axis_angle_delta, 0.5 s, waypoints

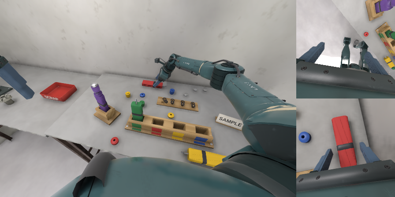R 673 -311 45, 36 36 -86, 82 -57 10, 74. L 358 212 349, 0 0 -100, 0 -100 0, 110. Base. Head -21 45. Camera 105 -29 502, 66 -25 -71, -36 -93 0

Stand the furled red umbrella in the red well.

right position: 0.0 0.0 -2.3
left position: 0.0 0.0 0.0
base: 0.0 0.0 0.0
